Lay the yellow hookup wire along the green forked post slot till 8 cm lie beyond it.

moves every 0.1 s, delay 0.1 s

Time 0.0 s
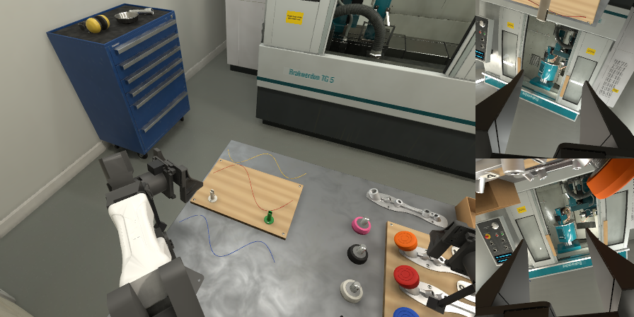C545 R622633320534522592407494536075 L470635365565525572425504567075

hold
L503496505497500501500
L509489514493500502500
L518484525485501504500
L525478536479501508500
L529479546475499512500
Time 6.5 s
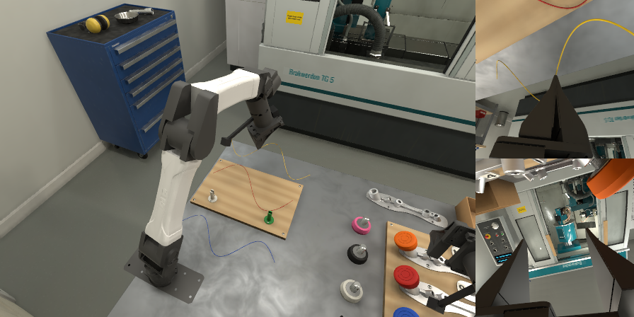C545 R622633320534522592407494536075 L519640404534593516464497593000

L541456459505530482500
L541473447502531489500
L540492436500532496500
L534509433498531505500
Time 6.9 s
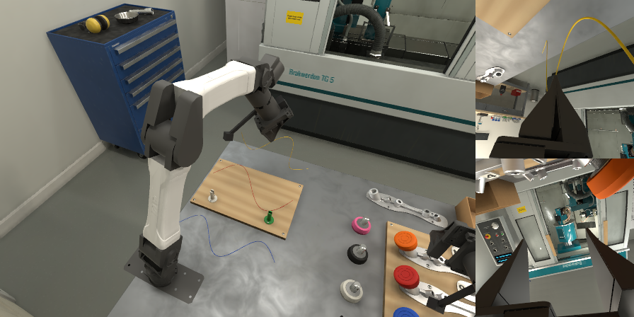C545 R622633320534522592407494536075 L530628395553584512487494599000

L527520436498528513500
L519524443500525520500
L510529448503523527500
L500533453504521532500
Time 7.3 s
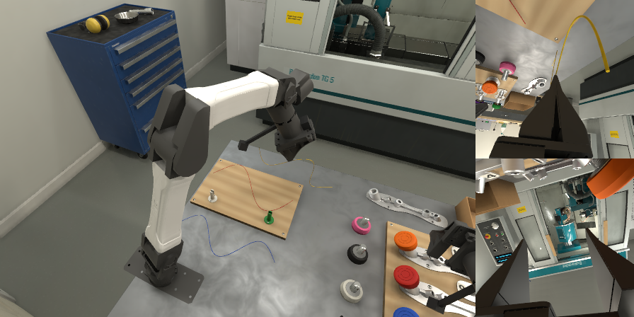C545 R622633320534522592407494536075 L541631376547588497515495599000

L493531456507520534500
L487526456509518535500
L483520457512515534500
L482515459513510533500
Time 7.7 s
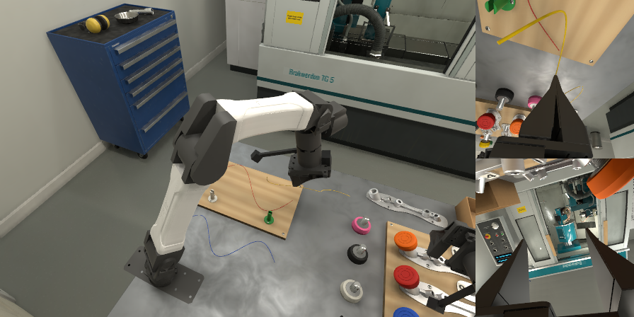C545 R622633320534522592407494536075 L542641360519598494536499593000

L480512463514505531500
L477511469514500528500
L476511474512497523500
L482507479509496513500
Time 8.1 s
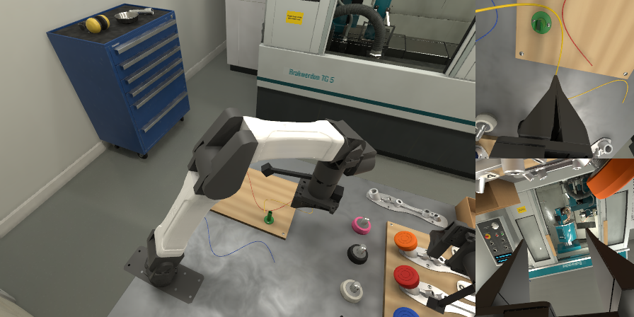C545 R622633320534522592407494536075 L539645347492600504546500589000

L489504483505496503500
L493503489
L498499494502497497500
hold
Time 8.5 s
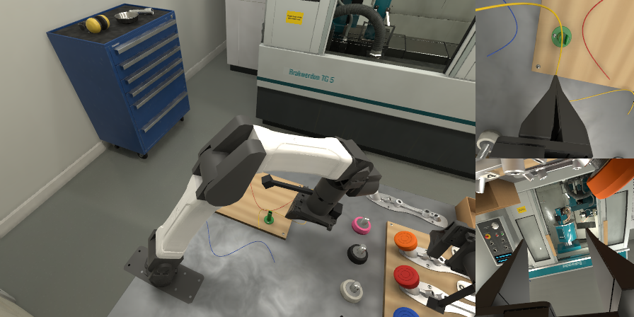C545 R622633320534522592407494536075 L534648342483598507543501590000

hold
L502493499
hold
L500497499501501498500
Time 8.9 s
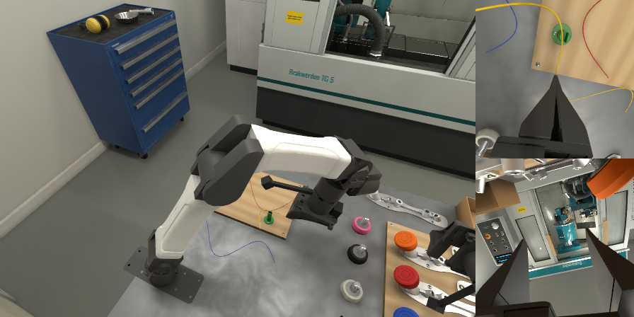C545 R622633320534522592407494536075 L535647342486599508542499591000

L498505502500506502500
L497512504498511506500
L496515504498512508500
L495518504498510508500
